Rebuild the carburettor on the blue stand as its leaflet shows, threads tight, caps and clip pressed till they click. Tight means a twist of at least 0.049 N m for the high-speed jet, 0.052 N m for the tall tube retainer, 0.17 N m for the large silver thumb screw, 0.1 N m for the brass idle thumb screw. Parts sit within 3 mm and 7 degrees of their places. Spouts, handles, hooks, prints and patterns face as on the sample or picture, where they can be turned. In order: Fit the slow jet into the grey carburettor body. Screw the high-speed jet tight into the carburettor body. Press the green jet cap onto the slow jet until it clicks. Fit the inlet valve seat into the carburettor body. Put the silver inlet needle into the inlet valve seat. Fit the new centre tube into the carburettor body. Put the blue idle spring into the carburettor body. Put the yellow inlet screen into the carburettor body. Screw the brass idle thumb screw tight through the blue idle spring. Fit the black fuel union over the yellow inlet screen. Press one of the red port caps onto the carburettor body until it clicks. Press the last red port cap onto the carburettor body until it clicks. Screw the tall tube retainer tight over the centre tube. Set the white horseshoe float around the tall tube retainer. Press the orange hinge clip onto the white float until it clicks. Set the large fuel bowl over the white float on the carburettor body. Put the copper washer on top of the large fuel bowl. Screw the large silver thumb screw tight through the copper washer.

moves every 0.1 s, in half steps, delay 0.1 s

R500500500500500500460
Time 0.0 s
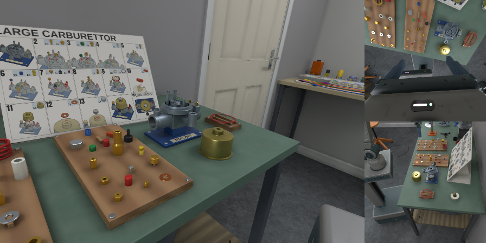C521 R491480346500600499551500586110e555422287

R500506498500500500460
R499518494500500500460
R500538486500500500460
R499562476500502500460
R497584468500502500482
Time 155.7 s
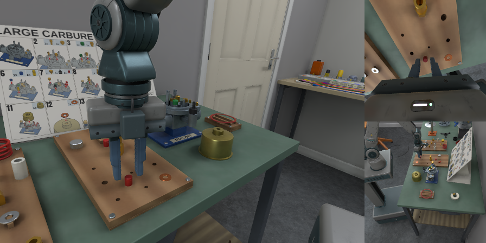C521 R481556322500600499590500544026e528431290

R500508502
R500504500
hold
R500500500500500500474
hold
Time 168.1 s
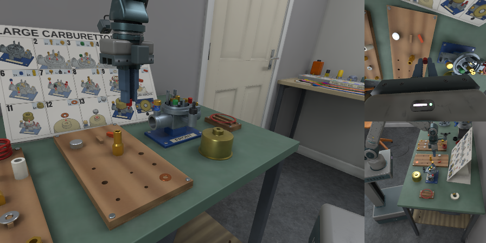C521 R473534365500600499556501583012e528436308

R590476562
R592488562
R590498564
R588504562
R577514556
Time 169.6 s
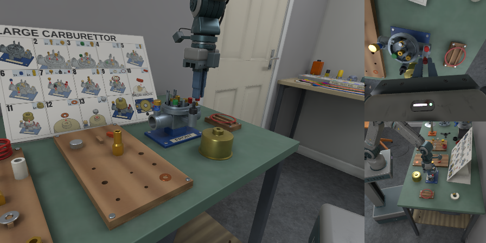C521 R513537393500600499556501583012e540437321

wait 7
R500502500
R500506500
R500508500
R500510500
R500510500
R500512500
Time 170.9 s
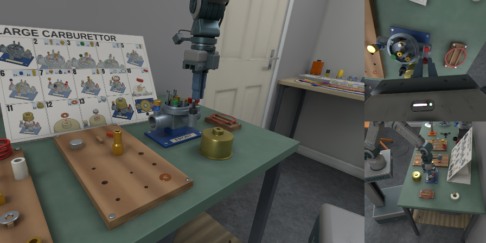C521 R513539393500600499556501583012e540437321

R500512500
R500510500
R500510500
R500512500
R500516500
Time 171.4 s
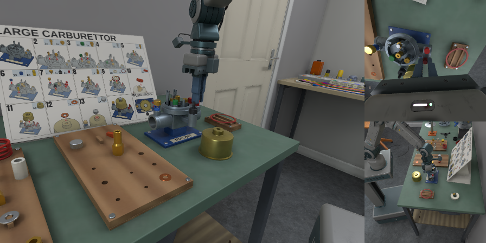C521 R513541393500600499556501583012e540438322

R500520500
R500524500
R500528500
R500532500
R500536500
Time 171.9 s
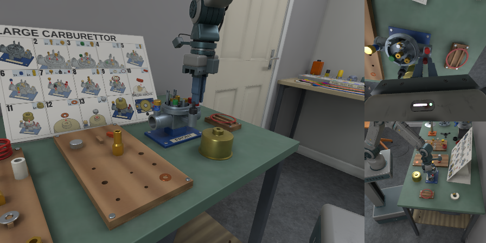C521 R513541393499600500556500583012e540438322

R500540500
R500542500
R498504502
hold
R500504502500500500500
hold
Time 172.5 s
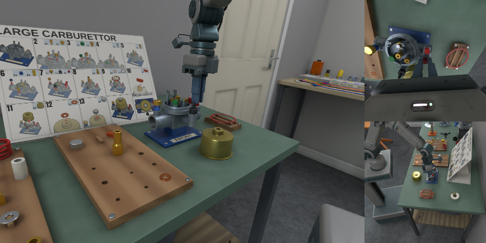C521 R513541393500600499556501583012e540438322

hold
hold
R500500500
hold
hold
hold
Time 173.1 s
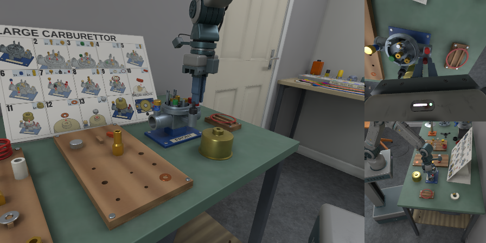C521 R513541393500600500556501583012e540438322

R500500500500500500510
R500500500500500500506
hold
hold
R500498500
R500488500
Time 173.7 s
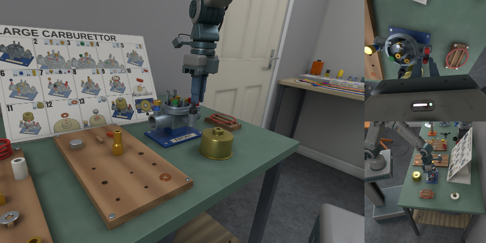C521 R513541393500600500556501583018e540438322

R495474495500496500500
R479460479500488500500
R462454461500480500509
R443464443500470500500
R436478434500464500500
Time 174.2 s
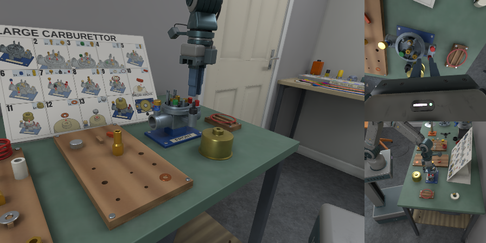C521 R509534389500600500550501587027e541435317

R436490432500460500500
R439496438500460500500
R441500440498460500500
R443504441498460500500
R443508441500460500500
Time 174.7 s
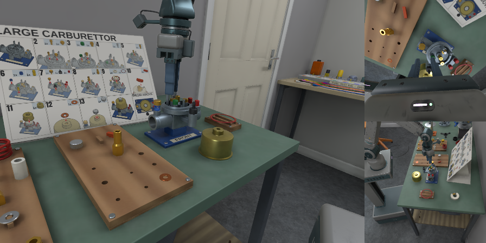C521 R493531372500600499518501598027e539432309

R443512441500460500500
R443516441500460500500
R443520441500462500500
R443526441500466500500
R448532449500472500500
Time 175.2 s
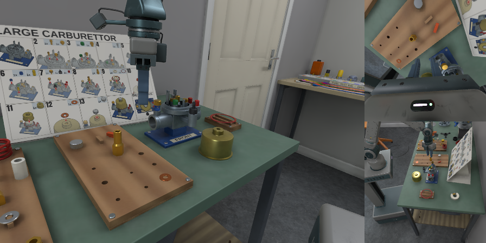C521 R479534357500600499482501598027e536432306

R460534459500478500500
R472534472500484500500
R483528482
R493522493500496500500
R500514498
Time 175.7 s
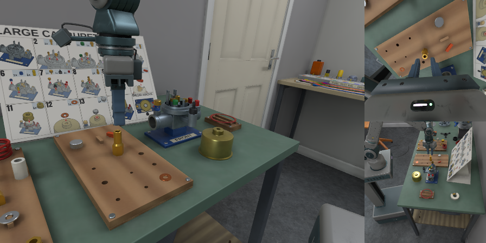C521 R470542347501600500465501594027e530434306

R500508500
hold
hold
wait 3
R500506500
R498512500
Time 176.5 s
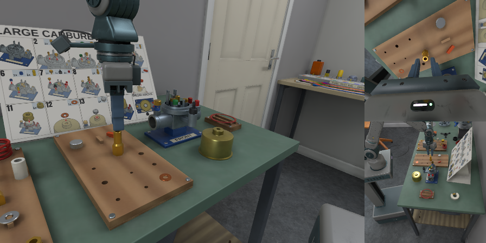C521 R469544347501600500464501593027e529435307

R498520500
R500524500
R502524500
R500518500
R500510500
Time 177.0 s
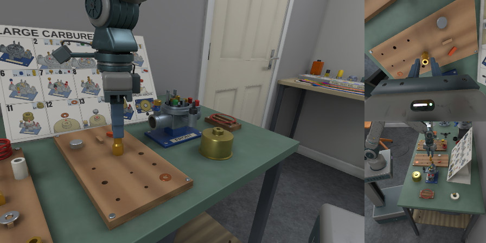C521 R469549347501600500464501593027e527437309

R500506500
hold
R500500500500498500485
R500500500
hold
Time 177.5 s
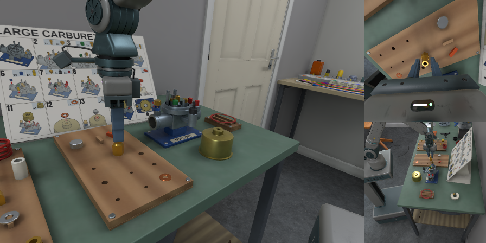C521 R469551347501600500464501593027e526437309

hold
R500498500
R500488500
R502474502500498500500
R507450507500490500500
R515430518500478500500
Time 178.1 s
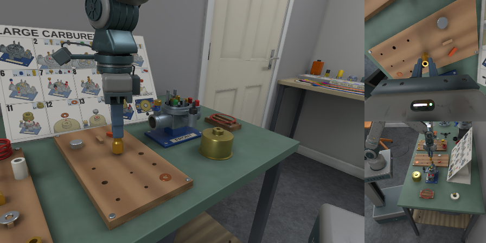C521 R470547347501600500462501593015e529436308

R532416540500458500500
R547414558500440500500
R559426574500426500500
R564442580500416500500
R564458582500414500500
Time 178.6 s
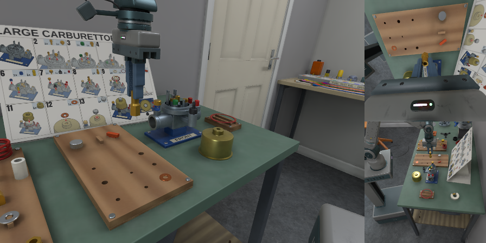C521 R478529358500600500429500571015e539432308

R564470580500420500500
R559482572500430500500
R552490565500440500500
R544498554500454500500
R534504544500466500500
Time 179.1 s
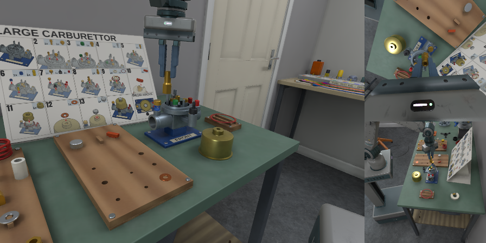C521 R493522378500600499401500512015e547432316

R522508527500478500500
R512510516500488500500
R505510507
R503508504
hold
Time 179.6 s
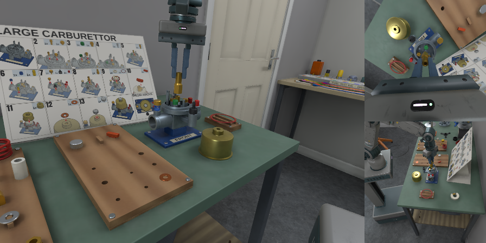C521 R499524385500600499400500494015e549434320

hold
hold
R500500500500498500500
hold
hold
hold
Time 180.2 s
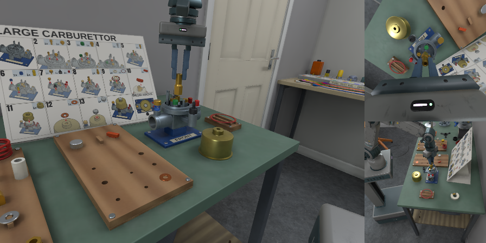C521 R499524385500600499400500493015e549434320

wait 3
R500500500
R500504500
R500508500
R500510500
R500510500
R500510500
R500512500
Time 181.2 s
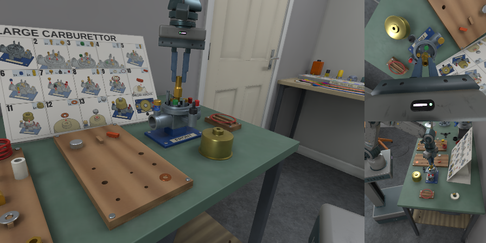C521 R499526385500600499400500493015e549435321

R500512500
R500510500
R500510500
R500510500
R500510500
